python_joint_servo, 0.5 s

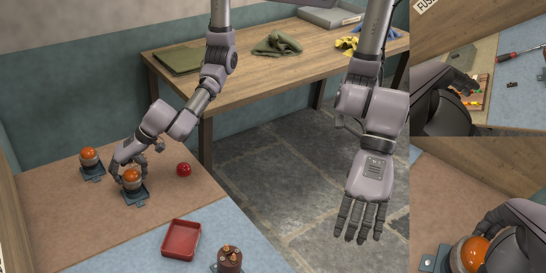R joints 1 -5 80 -38 -62 66, 457 -309 75, 0 1 -100, 59 -80 -1, 52, tips 15 11 124, 23 79 126, 5 78 125, -12 43 55, -28 40 50. L joints 6 1 113 1 -82 1, 497 277 249, 0 0 -100, -100 0 0, 96, tips 15 12 123, 26 -105 124, 5 -106 125, -16 -106 122, -40 -102 103. Torso joints 656. Base. Camera 1069 230 819, -72 -35 -60, -43 90 0
right.servo_j([0.017, -0.089, 1.393, -0.668, -1.076, 1.145])
right.gripper.move(0.052)
right.move_thumb(0.015, 0.011, 0.124)
right.move_index(0.023, 0.079, 0.126)
right.move_middle(0.005, 0.078, 0.125)
right.move_ring(-0.012, 0.043, 0.055)
right.move_little(-0.028, 0.040, 0.050)
left.servo_j([0.108, 0.023, 1.972, 0.019, -1.433, 0.009])
left.gripper.move(0.096)
left.move_thumb(0.015, 0.012, 0.123)
left.move_index(0.026, -0.105, 0.124)
left.move_middle(0.005, -0.106, 0.125)
left.move_ring(-0.016, -0.106, 0.122)
left.move_little(-0.040, -0.102, 0.103)
torso.move(0.656)
base.move(0.000, 0.000, 0.000)

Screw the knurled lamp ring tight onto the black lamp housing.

right.servo_j([0.339, -0.120, 0.970, -0.670, -1.648, 2.134])
right.gripper.move(0.037)
right.move_thumb(0.016, 0.036, 0.120)
right.move_index(0.022, 0.067, 0.123)
right.move_middle(0.005, 0.065, 0.122)
right.move_ring(-0.012, 0.043, 0.056)
left.servo_j([0.107, 0.022, 1.972, 0.020, -1.433, 0.009])
